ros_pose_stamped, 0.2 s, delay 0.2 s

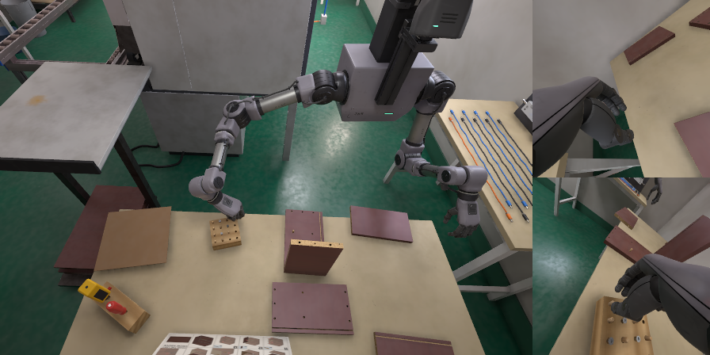R 335 -575 848, 0 0 -100, 21 98 0, 18, tips 15 30 125, 22 63 125, 5 64 125, -11 40 66, -27 38 59. L 463 279 923, -1 -1 -100, -100 -1 1, 36, tips 15 -21 125, 23 -72 125, 5 -72 125, -13 -73 121, -34 -73 109. Base. Camera 913 -496 1855, -61 6 -79, 5 100 3
right_pose: {position: {x: 0.3349, y: -0.5750, z: 0.8483}, orientation: {x: 0.106, y: 0.994, z: 0.001, w: 0.002}}
right_gripper: {position: 0.0182}
right_thumb: {thumb_x: 0.0147, thumb_y: 0.0302, thumb_z: 0.1246}
right_index: {index_x: 0.0219, index_y: 0.0631, index_z: 0.1250}
right_middle: {middle_x: 0.0050, middle_y: 0.0636, middle_z: 0.1251}
right_ring: {ring_x: -0.0113, ring_y: 0.0398, ring_z: 0.0664}
right_little: {little_x: -0.0271, little_y: 0.0378, little_z: 0.0593}
left_pose: {position: {x: 0.4629, y: 0.2786, z: 0.9233}, orientation: {x: 0.709, y: -0.705, z: 0.001, w: 0.005}}
left_gripper: {position: 0.0364}
left_thumb: {thumb_x: 0.0152, thumb_y: -0.0209, thumb_z: 0.1245}
left_index: {index_x: 0.0228, index_y: -0.0724, index_z: 0.1255}
left_middle: {middle_x: 0.0050, middle_y: -0.0723, middle_z: 0.1251}
left_ring: {ring_x: -0.0131, ring_y: -0.0726, ring_z: 0.1215}
left_little: {little_x: -0.0335, little_y: -0.0730, little_z: 0.1092}
base: {forward: 0.0000, left: 0.0000, turn_left: 0.000}

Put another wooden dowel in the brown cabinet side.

right_pose: {position: {x: 0.3345, y: -0.5767, z: 0.8433}, orientation: {x: 0.107, y: 0.994, z: -0.001, w: 0.001}}
right_gripper: {position: 0.0186}
right_thumb: {thumb_x: 0.0146, thumb_y: 0.0294, thumb_z: 0.1244}
right_index: {index_x: 0.0218, index_y: 0.0632, index_z: 0.1250}
right_middle: {middle_x: 0.0050, middle_y: 0.0632, middle_z: 0.1251}
right_ring: {ring_x: -0.0115, ring_y: 0.0398, ring_z: 0.0665}
right_little: {little_x: -0.0267, little_y: 0.0380, little_z: 0.0585}
left_pose: {position: {x: 0.4631, y: 0.2780, z: 0.9231}, orientation: {x: 0.709, y: -0.705, z: 0.002, w: 0.006}}
left_gripper: {position: 0.0363}
left_thumb: {thumb_x: 0.0144, thumb_y: -0.0211, thumb_z: 0.1245}
left_index: {index_x: 0.0228, index_y: -0.0723, index_z: 0.1255}
left_middle: {middle_x: 0.0050, middle_y: -0.0722, middle_z: 0.1251}
left_ring: {ring_x: -0.0132, ring_y: -0.0725, ring_z: 0.1215}
left_little: {little_x: -0.0339, little_y: -0.0728, little_z: 0.1092}
base: {forward: -0.0002, left: 0.0000, turn_left: 0.000}
